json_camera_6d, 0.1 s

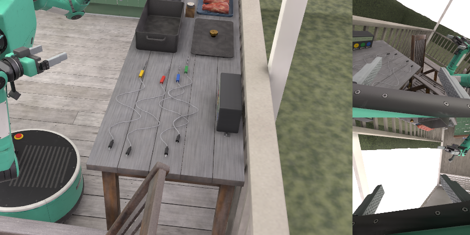R -391 -201 1289, 60 -43 68, -80 -28 53, 110. L -288 -507 1730, 35 67 -65, -89 1 -47, 110. Base. Camera 1054, 5 -77 -64
{"right": {"position": [-0.391, -0.201, 1.289], "rotation": [0.039, 0.861, 0.507, -0.801, -0.276, 0.531], "gripper": 0.110}, "left": {"position": [-0.288, -0.507, 1.730], "rotation": [0.308, -0.741, -0.596, -0.885, 0.006, -0.465], "gripper": 0.110}, "base": [0.000, 0.000, 0.000]}

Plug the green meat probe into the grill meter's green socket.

{"right": {"position": [-0.391, -0.201, 1.289], "rotation": [0.039, 0.861, 0.507, -0.801, -0.276, 0.531], "gripper": 0.110}, "left": {"position": [-0.288, -0.507, 1.729], "rotation": [0.308, -0.741, -0.596, -0.885, 0.006, -0.465], "gripper": 0.110}, "base": [0.000, 0.000, 0.000]}
